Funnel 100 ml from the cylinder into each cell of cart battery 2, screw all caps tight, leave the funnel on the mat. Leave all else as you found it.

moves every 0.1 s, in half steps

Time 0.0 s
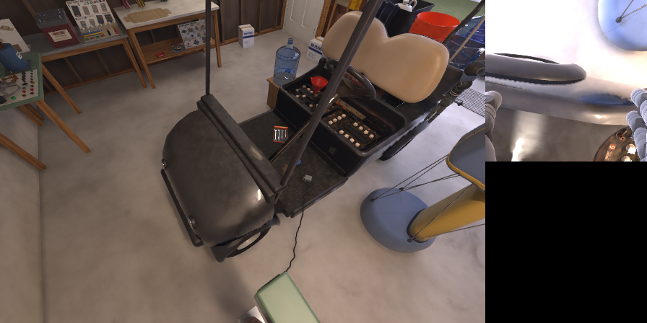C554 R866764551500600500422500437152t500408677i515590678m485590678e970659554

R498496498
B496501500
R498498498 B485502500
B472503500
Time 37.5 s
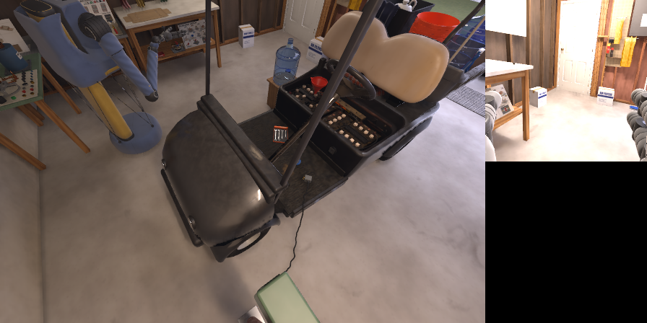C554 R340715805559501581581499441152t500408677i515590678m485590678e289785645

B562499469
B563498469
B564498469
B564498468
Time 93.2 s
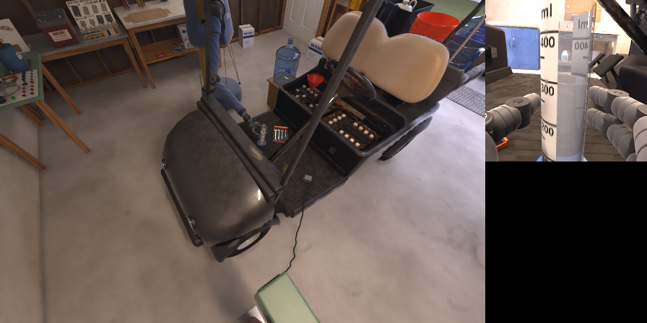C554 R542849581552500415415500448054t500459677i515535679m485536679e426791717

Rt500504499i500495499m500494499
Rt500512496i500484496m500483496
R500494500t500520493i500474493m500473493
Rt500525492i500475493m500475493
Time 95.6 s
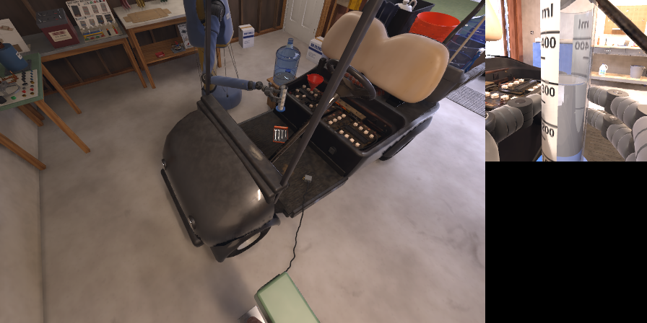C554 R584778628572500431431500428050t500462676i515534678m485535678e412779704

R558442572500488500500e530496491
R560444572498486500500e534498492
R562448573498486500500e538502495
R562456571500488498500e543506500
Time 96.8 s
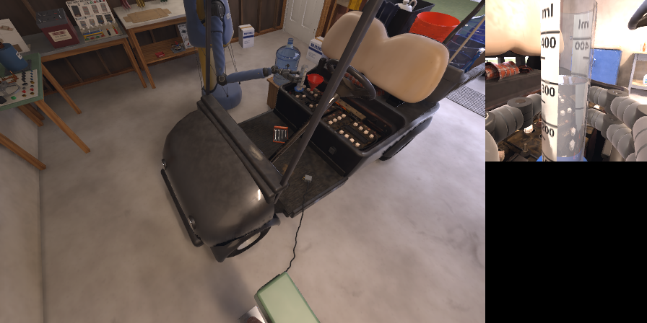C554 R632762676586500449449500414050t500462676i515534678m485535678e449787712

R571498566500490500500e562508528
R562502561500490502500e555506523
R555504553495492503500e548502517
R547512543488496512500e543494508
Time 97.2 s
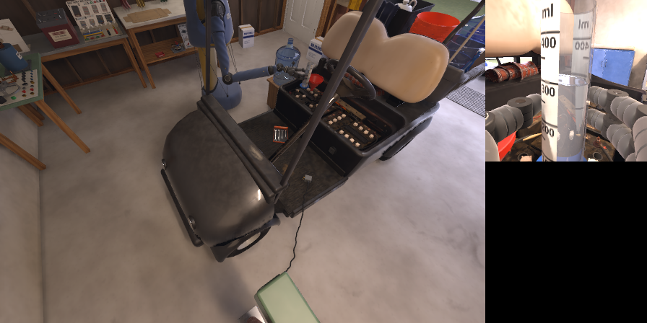C554 R647763689589501454454498411050t500462676i515534678m485535678e462788718

R540512536480498521500
R533518531477498524500
R526522525479498525500
R521522520479500523500
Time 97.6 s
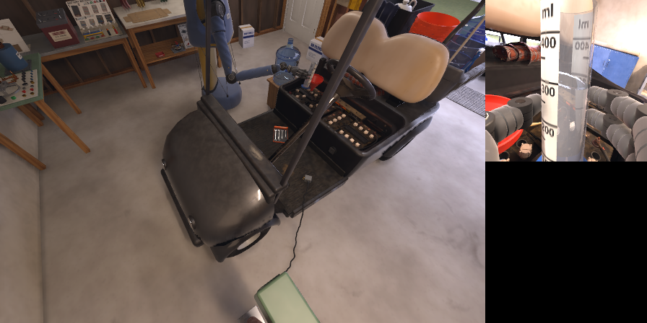C554 R655769695589509454457476413050t500461676i515534678m485535678e470786717

R517520516480500521500
R514512513485500515500
R509506508492500511500e516490493
R505502507495500505500
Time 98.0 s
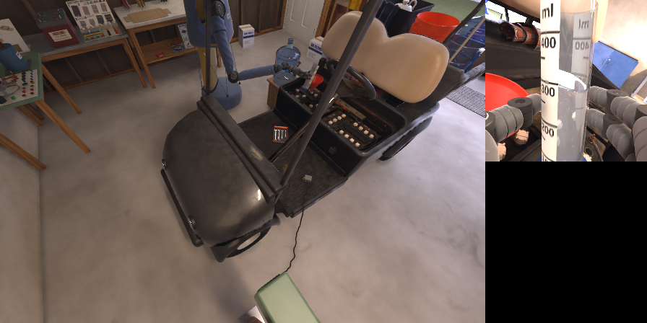C554 R658773698587514453461461417050t500461676i515534678m485535678e475784716

hold
hold
hold
R498494502
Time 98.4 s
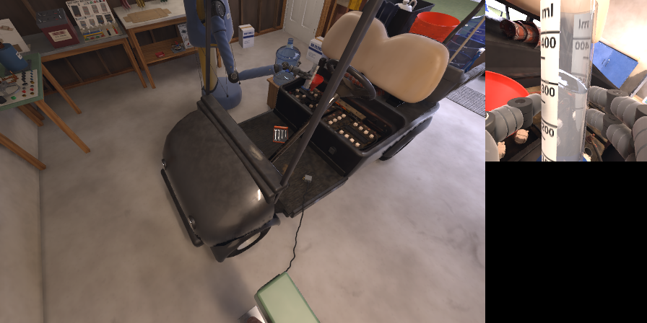C554 R658774698587514453461460417050t500461676i515534678m485535678e475783716

hold
R495498503495500507500
R491504504485500515500
R491506504479500523500
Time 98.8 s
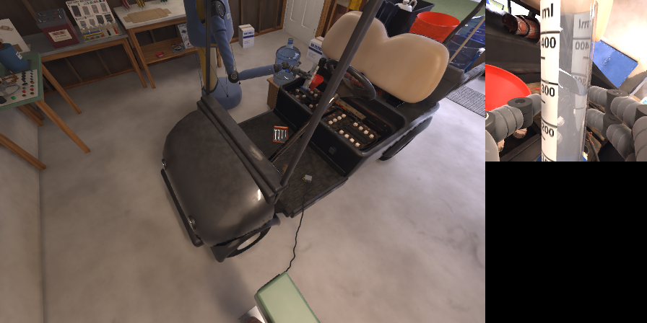C554 R658775698586517452464454419050t500461676i515534678m485535678e475782715

R495508503477500526500
R499512504475500526500
R498518502475500526500e516476479
R496516499475500526500e517474477
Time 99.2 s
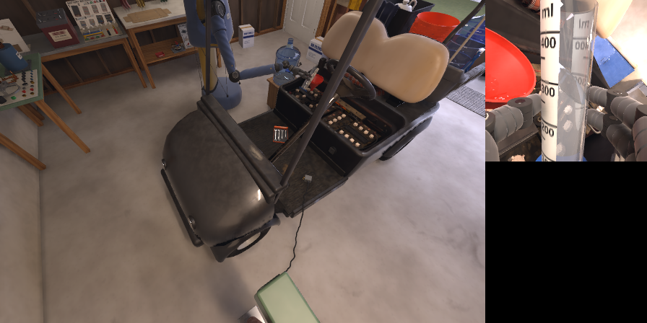C554 R657779699582524448475433430050t500461676i515534678m485534678e478778711

R494510497475500526500e518474481
R494502499474500528500
R494494497474500528500
R494488497477500526500
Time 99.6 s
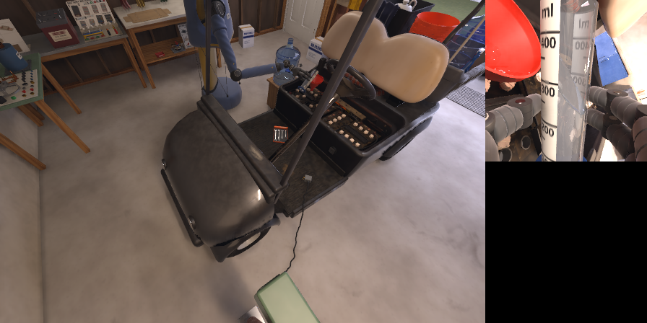C554 R656781697577530443491417444050t500461676i515534678m485534678e482771706

R496484499477500526500
R498478500475500526500
R498472500475500526500e537454478
R498478502480500521500
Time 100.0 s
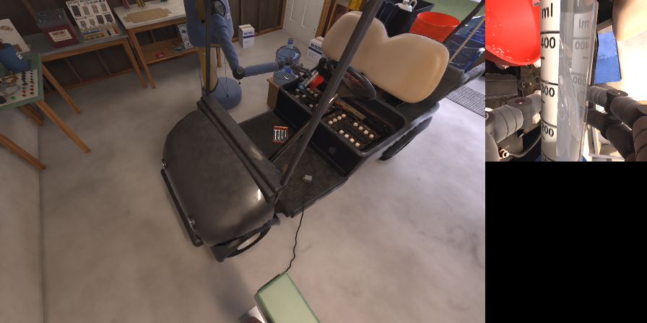C554 R655778697570533437508408461050t500461676i515534678m485534678e488762701

R498486502
R500494502499502504500
R499494504
hold
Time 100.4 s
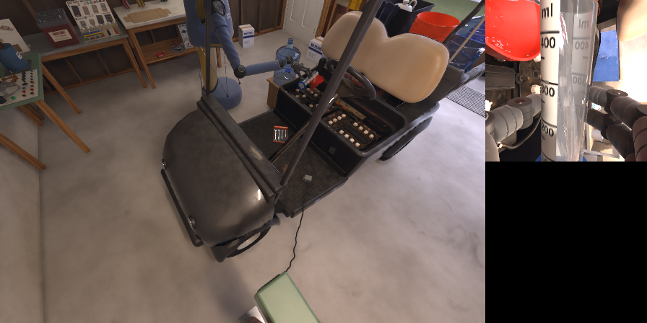C554 R655777697568534435512408464050t500461676i515534678m485534678e491760700

R498494502
hold
hold
R498494502498500500500
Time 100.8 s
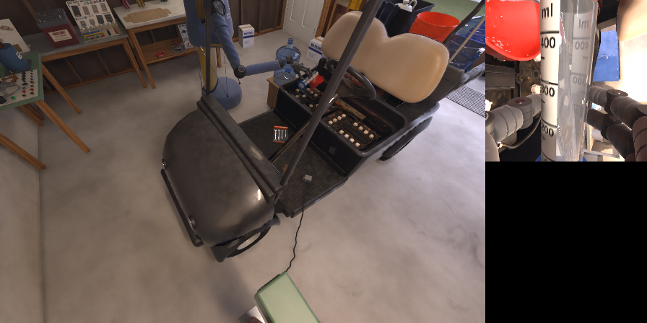C554 R655777697568534435512408464050t500461676i515534678m485534678e491760700

hold
hold
hold
hold
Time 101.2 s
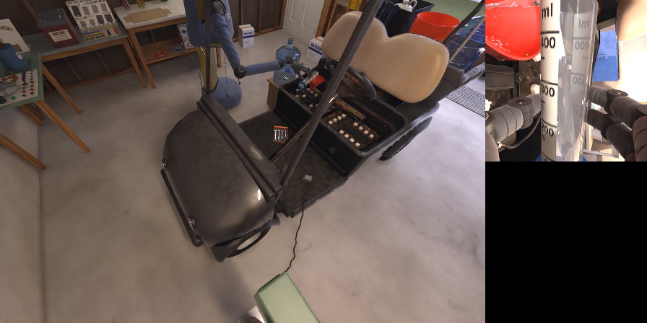C554 R655777696568534435512407464050t500461676i515534678m485534678e491760700

hold
hold
hold
R499500504505500495500
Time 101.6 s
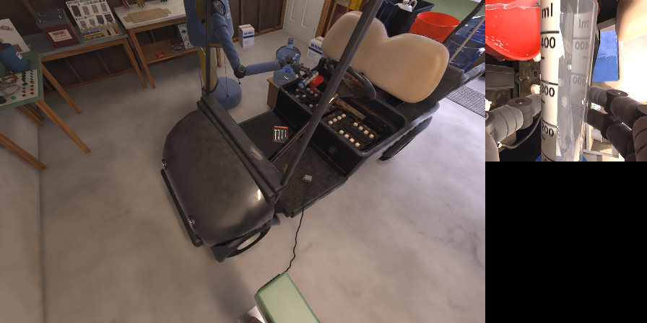C554 R655777696568534435512407464050t500461676i515534678m485534678e491760700

R499510504516500483500
R499514504521500475500
R499510504523500474500
R501506504523500474500
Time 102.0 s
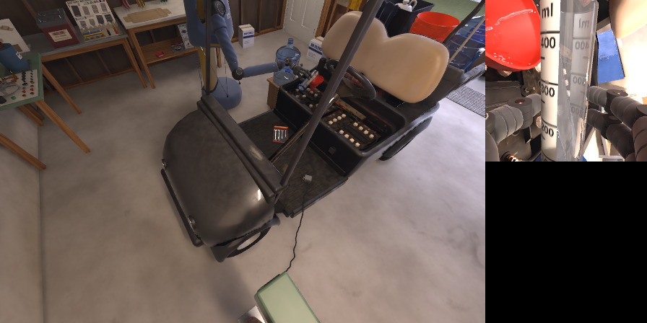C554 R656780697574532440497413450050t500461676i515534678m485534678e485768705

R501504504523500474500
R503498507523498474500e476532520
R503488507523500474500
R501480504523500474500
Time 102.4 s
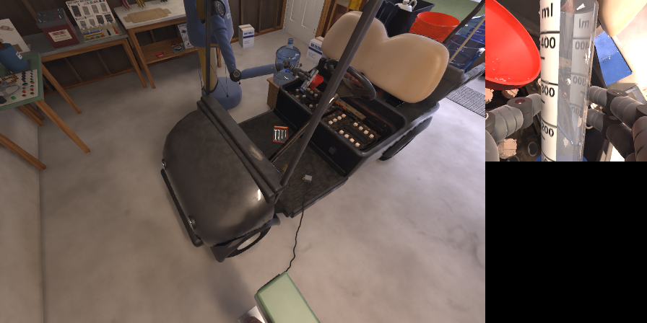C554 R657781698580528446481427435050t500461676i515534678m485534678e480776710

R501474506523500474500
R499472504523500474500e485520515
R498474502523500474500e483518513
R496482499516500479500
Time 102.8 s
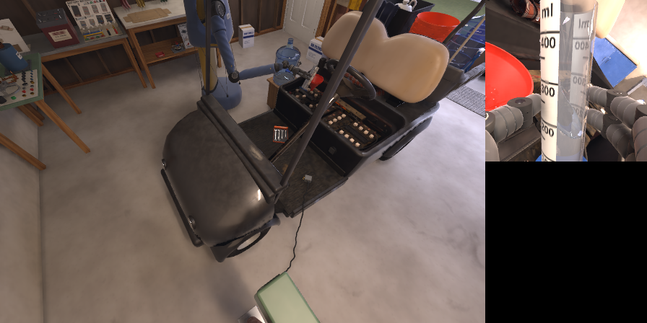C554 R657776698584521451468446422050t500461676i515534678m485534678e476781714

R498490502
R500494502500500498500
R500494502
hold
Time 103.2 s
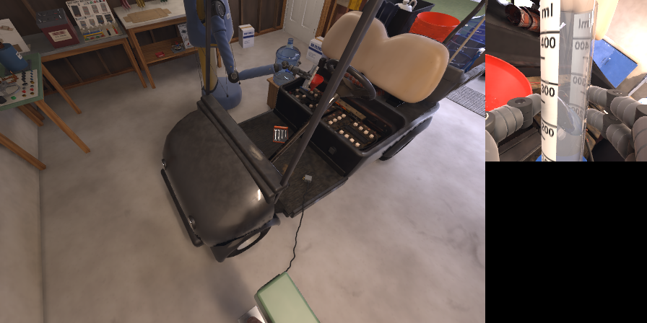C554 R657775698585519451466450421050t500461676i515534678m485534678e475782715

hold
hold
R499494504
hold
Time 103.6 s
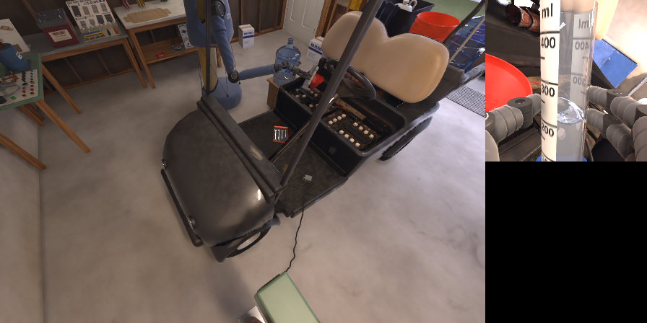C554 R657775699585519451466450421050t500461676i515534678m485534678e475782715

hold
hold
hold
hold
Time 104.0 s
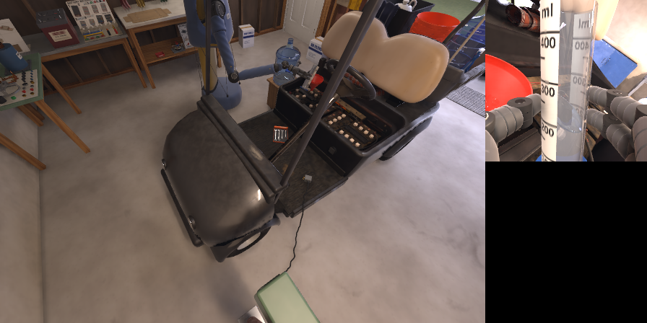C554 R657775699585519451466450421050t500461676i515534678m485534678e475782715

hold
hold
hold
hold
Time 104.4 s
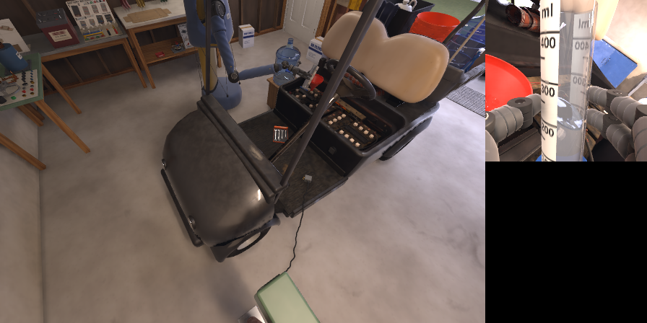C554 R657775699585519451466450421050t500461676i515534678m485534678e475782715

hold
hold
R498496502
R498498502
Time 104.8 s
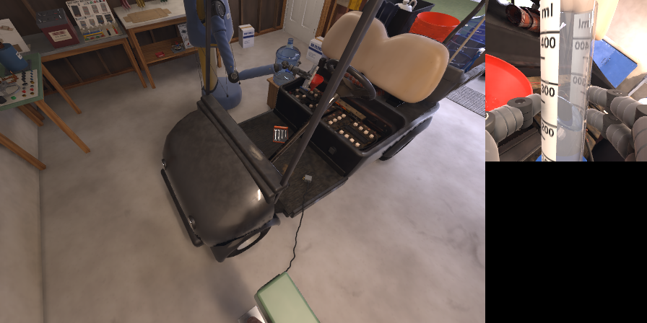C554 R657775699585519451466450421050t500461676i515534678m485534678e475782715

R500502502490498510500
R501508504477498522500
R500514502475500526500
R496518499475500526500e518478481
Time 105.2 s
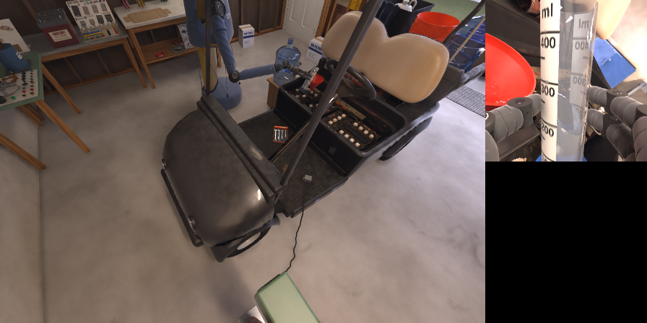C554 R657778699583523449474436428050t500461676i515534678m485534678e477779712

R494512499475500526500e518474479
R494506499475500526500e520474481
R496498499475500526500
R494492497475502526500
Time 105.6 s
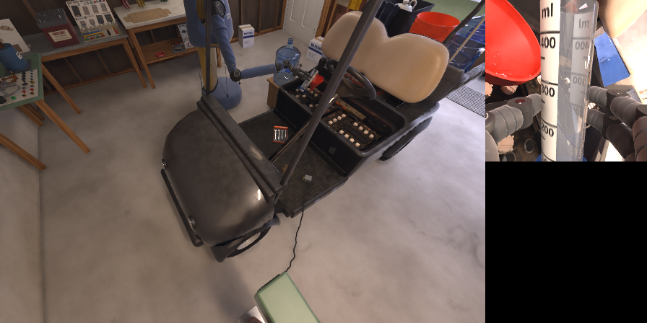C554 R656782698578529444488419442050t500461676i515534678m485534678e481773707

R494486497474502528500
R496482499474500528500e528462479
R498476500475500526500e531458477
R498474500477500524500e532460482
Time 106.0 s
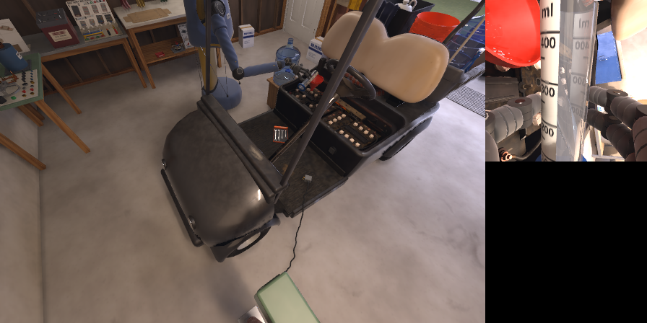C554 R655779697571532438505409459050t500461676i515534678m485534678e487764702

R500482502487500516500e520478492
R498490502
hold
hold
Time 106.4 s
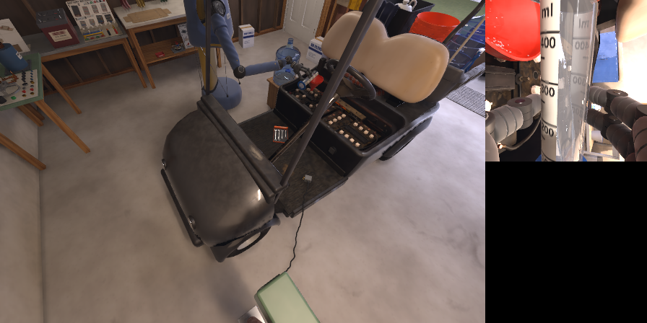C554 R655777697569534436512407464050t500461676i515534678m485534678e490761700

hold
R500496502
R499504504510500490500
R499512504520500479500
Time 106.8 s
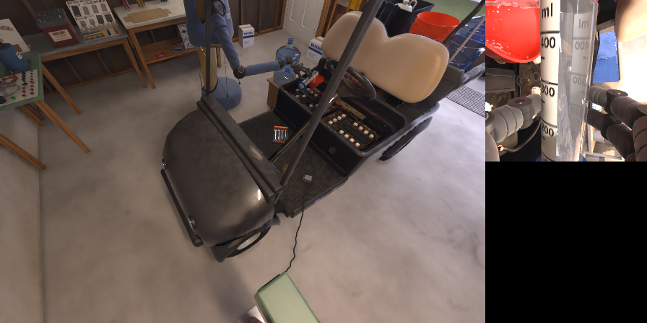C554 R655778697570534437509408461050t500461676i515534678m485534678e489763702

R499514504523500474500
R501510504523500474500
R501506506523500474500e473536523
R503500507523500474500
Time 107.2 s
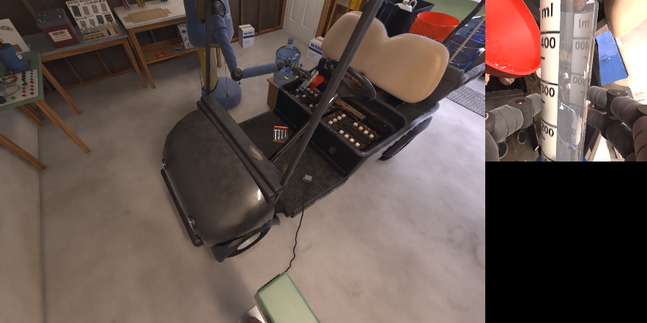C554 R656781698576531443491418444050t500461676i515534678m485534678e482772707

R503492507523500474500
R501486506523500474500
R501476506523500474500e483524517
R501472504523500474500e485520515
